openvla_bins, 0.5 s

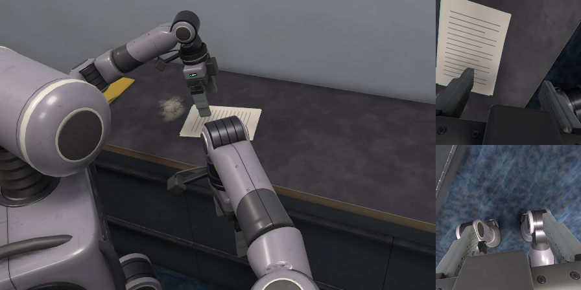R 29 151 879, 9 77 63, 35 57 -75, 94. L -25 -117 1252, 24 76 61, -15 65 -75, 94. Camera 1372, -9 -77 -63

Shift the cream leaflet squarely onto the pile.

done
